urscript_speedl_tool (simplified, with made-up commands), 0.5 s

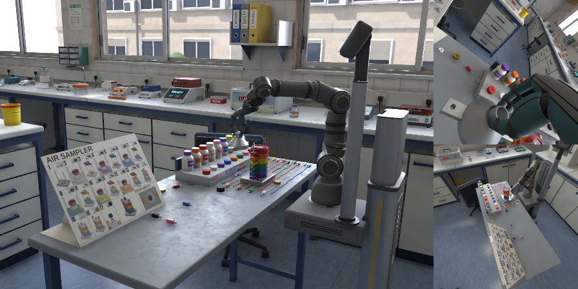R 89 339 1589, 0 100 0, -68 0 74, 17, tips 13 23 104, 17 52 105, 3 52 105. Base. Camera 606, 0 24 97, 100 -1 0

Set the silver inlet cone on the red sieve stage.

speedl(in_tool([-0.245, 0.120, -0.018, 0.01, -0.01, 0.01]), a=5)
rq_move(248)
set_thumb([0.000, 0.000, 0.000])
set_index([0.000, 0.000, 0.000])
set_middle([0.000, 0.000, 0.000])
set_base([0.000, 0.000, 0.000])
